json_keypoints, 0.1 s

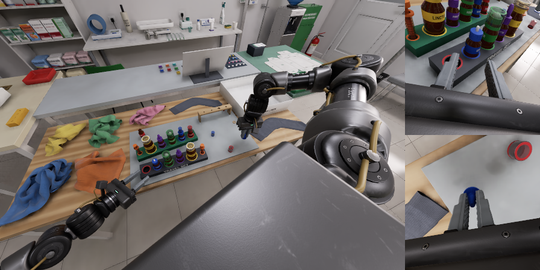R 348 -494 73, 1 1 -100, 44 90 1, 13. L 447 32 77, 37 -88 -31, -92 -38 0, 42. Base. Head -36 51. Camera 112 -45 636, 51 -37 -78, -59 -81 0
{"right": {"points": [347.1, -494.9, 193.0, 340.5, -508.9, 72.9, 354.9, -479.7, 73.1]}, "left": {"points": [403.4, 137.2, 113.4, 418.6, 19.8, 76.7, 475.7, 43.6, 76.5]}, "base": [0.0, 0.0, 0.000], "head": [-0.627, 0.890]}

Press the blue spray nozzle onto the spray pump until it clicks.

{"right": {"points": [347.9, -491.1, 245.8, 343.5, -499.8, 125.8, 352.4, -481.8, 125.9]}, "left": {"points": [403.4, 137.4, 113.5, 418.5, 20.0, 76.7, 475.6, 43.7, 76.6]}}
